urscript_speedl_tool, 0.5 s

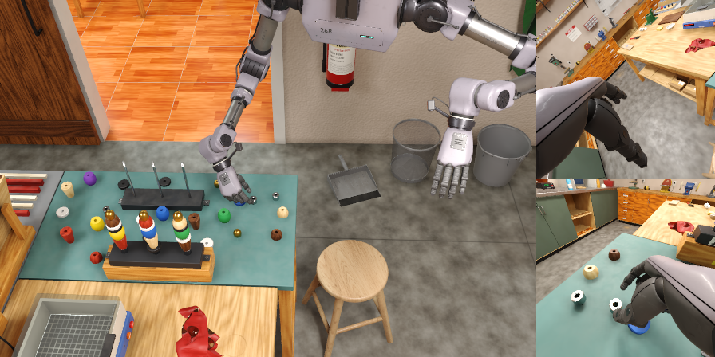R -133 1439 1247, 49 86 10, 8 7 -99, 22, tips 15 21 125, 23 72 125, 5 43 74, -11 40 66, -27 37 59. L 402 1048 958, 0 100 0, 34 0 94, 96, tips 15 12 123, 26 -105 124, 5 -106 125, -16 -106 122, -40 -102 103. Base. Camera 1482, -3 73 68, 100 5 0

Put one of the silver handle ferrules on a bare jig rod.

speedl(in_tool([-0.012, -0.005, 0.053, 0.14, -0.02, -0.24]), a=5) # right
rq_move(196) # right
set_thumb([0.000, 0.000, 0.000]) # right
set_index([0.000, 0.000, 0.000]) # right
set_middle([0.000, 0.000, 0.000]) # right
set_ring([0.000, 0.000, 0.000]) # right
set_little([0.000, 0.000, 0.000]) # right
speedl(in_tool([0.000, 0.000, 0.000, 0.00, 0.00, 0.00]), a=5) # left
rq_move(0) # left
set_thumb([0.000, 0.000, 0.000]) # left
set_index([0.000, 0.000, 0.000]) # left
set_middle([0.000, 0.000, 0.000]) # left
set_ring([0.000, 0.000, 0.000]) # left
set_little([0.000, 0.000, 0.000]) # left
set_base([0.000, 0.000, 0.000])
